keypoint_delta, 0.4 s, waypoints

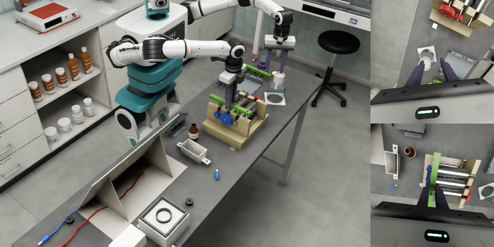R 187 941 1186, 0 100 0, 62 0 79, 17. L 416 934 1429, 0 100 1, -99 0 12, 53. Base. Camera 1122, 0 66 75, 100 0 0

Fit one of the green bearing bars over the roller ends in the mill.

R500510500511499514490499487 L500500500 B500500500
